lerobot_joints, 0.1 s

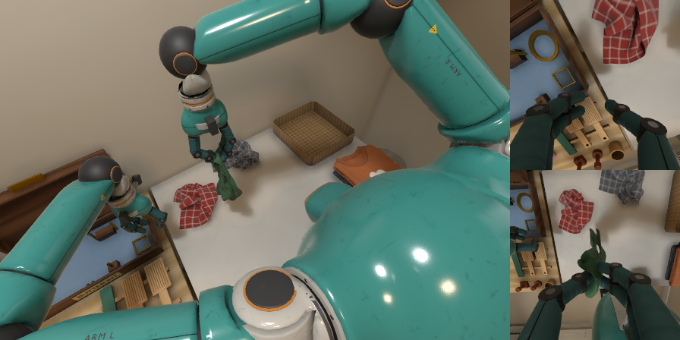R joints 146 14 -103 67 144 -80 160, 369 165 1139, 0 0 -100, 1 -100 0, 1, tips 0 -8 146, 12 10 147, -12 10 147. L joints 70 91 -61 109 -84 83 -84, 415 386 954, 0 0 -100, -49 -87 0, 28, tips 0 23 145, 12 -22 147, -12 -22 146. Torso joints 475. Base. Camera 1 254 1545, 55 -27 -79, -53 -85 -8
{"right_j1.pos": 146.1, "right_j2.pos": 14.0, "right_j3.pos": -102.9, "right_j4.pos": 67.4, "right_j5.pos": 143.8, "right_j6.pos": -79.6, "right_j7.pos": 160.1, "right_grip.pos": 1, "right_thumb_x.pos": 0.0, "right_thumb_y.pos": -8.3, "right_thumb_z.pos": 145.9, "right_index_x.pos": 11.5, "right_index_y.pos": 9.8, "right_index_z.pos": 147.1, "right_middle_x.pos": -11.5, "right_middle_y.pos": 9.8, "right_middle_z.pos": 147.2, "left_j1.pos": 70.2, "left_j2.pos": 90.6, "left_j3.pos": -61.0, "left_j4.pos": 109.0, "left_j5.pos": -83.9, "left_j6.pos": 82.9, "left_j7.pos": -83.8, "left_grip.pos": 22, "left_thumb_x.pos": 0.0, "left_thumb_y.pos": 22.8, "left_thumb_z.pos": 145.3, "left_index_x.pos": 11.5, "left_index_y.pos": -21.8, "left_index_z.pos": 146.5, "left_middle_x.pos": -11.5, "left_middle_y.pos": -21.9, "left_middle_z.pos": 146.4, "t1.pos": 474.5, "forward.pos": 0.0, "left.pos": 0.0, "turn_left.pos": 0.0}

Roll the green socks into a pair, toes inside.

{"right_j1.pos": 146.2, "right_j2.pos": 14.0, "right_j3.pos": -102.9, "right_j4.pos": 67.5, "right_j5.pos": 143.8, "right_j6.pos": -79.6, "right_j7.pos": 160.1, "right_grip.pos": 0, "right_thumb_x.pos": 0.0, "right_thumb_y.pos": 8.7, "right_thumb_z.pos": 137.3, "right_index_x.pos": 11.5, "right_index_y.pos": -3.1, "right_index_z.pos": 141.9, "right_middle_x.pos": -11.5, "right_middle_y.pos": -3.3, "right_middle_z.pos": 141.4, "left_j1.pos": 70.2, "left_j2.pos": 90.6, "left_j3.pos": -61.0, "left_j4.pos": 109.0, "left_j5.pos": -83.9, "left_j6.pos": 82.9, "left_j7.pos": -83.8, "left_grip.pos": 22, "left_thumb_x.pos": 0.0, "left_thumb_y.pos": 22.9, "left_thumb_z.pos": 145.3, "left_index_x.pos": 11.5, "left_index_y.pos": -22.2, "left_index_z.pos": 146.5, "left_middle_x.pos": -11.5, "left_middle_y.pos": -22.3, "left_middle_z.pos": 146.3, "t1.pos": 474.5, "forward.pos": 0.0, "left.pos": 0.0, "turn_left.pos": 0.0}
